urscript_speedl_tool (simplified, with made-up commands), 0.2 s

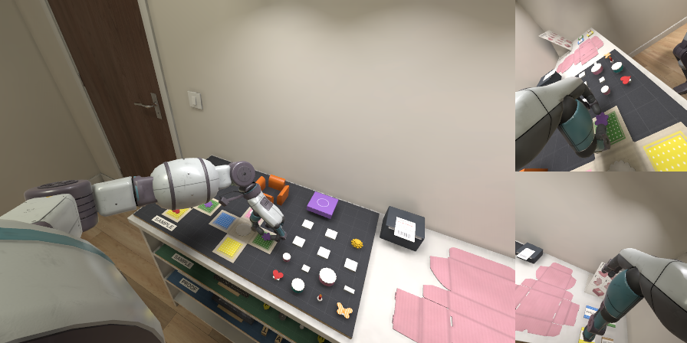R 694 188 64, 0 100 0, 63 0 77, 119, tips 21 -14 152, 30 130 154, 6 130 155. L 36 682 526, 1 100 0, -89 0 46, 14, tips 24 -34 134, 26 -80 136, 8 -55 79. Base. Head 39 37. Camera 722, 0 60 80, 100 0 0

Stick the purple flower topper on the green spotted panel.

right: speedl(in_tool([0.000, 0.000, 0.000, 0.00, 0.00, 0.00]), a=5)
right: rq_move(0)
right: set_thumb([0.000, 0.000, 0.000])
right: set_index([0.000, 0.000, 0.000])
right: set_middle([0.000, 0.000, 0.000])
left: speedl(in_tool([-0.005, 0.036, 0.049, 0.00, 0.01, 0.12]), a=5)
left: rq_move(255)
left: set_thumb([0.000, 0.000, 0.000])
left: set_index([0.000, 0.000, 0.000])
left: set_middle([0.000, 0.000, 0.000])
set_base([0.000, 0.000, 0.00])
set_head([0.00, 0.00])
